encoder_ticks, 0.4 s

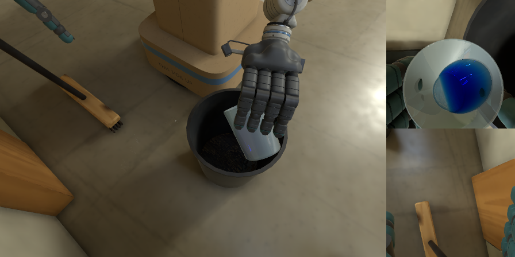R joints 53 4 105 20 -113 36, 650 -56 496, 27 31 -91, 95 -22 20, 156, tips 0 -96 181, 43 93 184, 14 93 184, -14 93 184, -43 93 184. L joints -23 43 129 -19 -44 77, 429 476 381, 75 32 -58, -48 -32 -81, 84, tips 0 59 180, 43 -51 183, 14 -51 183, -14 -51 183, -43 -51 183. Torso joints 87. Camera 706 548 833, -33 -34 -88, -63 77 -7
2650,2088,3242,2271,762,2456,156,0,-96,181,43,93,184,14,93,184,-14,93,184,-43,93,184,1782,2535,3518,1835,1545,2922,84,0,59,180,43,-51,183,14,-51,183,-14,-51,183,-43,-51,183,87

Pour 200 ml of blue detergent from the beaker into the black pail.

2650,2089,3243,2272,762,2456,156,0,-96,181,43,93,184,14,93,184,-14,93,184,-43,93,184,1771,2722,3551,2000,1483,3103,70,0,37,178,43,-42,183,14,-41,183,-14,-42,183,-43,-42,183,87
